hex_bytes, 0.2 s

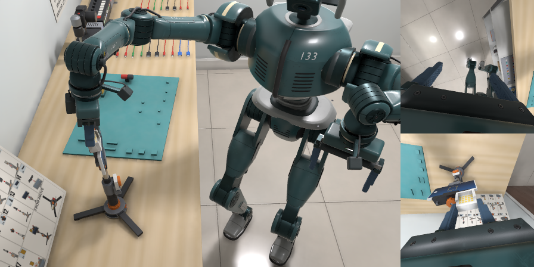R -265 644 633, -15 99 -5, 26 -1 -97, 45. L 311 672 531, 0 100 0, -85 0 53, 110. Base. Camera 1025, 0 71 70, 100 0 0

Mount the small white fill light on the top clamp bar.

80080180080E8087FF7C8800800800800800800000800800800
